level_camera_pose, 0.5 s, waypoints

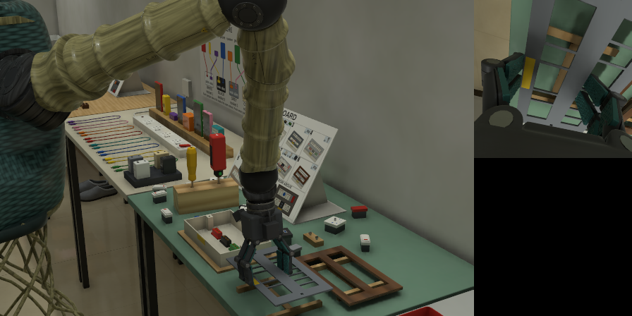R 52 723 1305, 6 99 -11, 89 0 46, 87. Base. Camera 789, -1 32 95, 100 2 0
R513681576506599489589500546087 B500500500

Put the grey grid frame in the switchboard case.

R498669608506599489589500546077
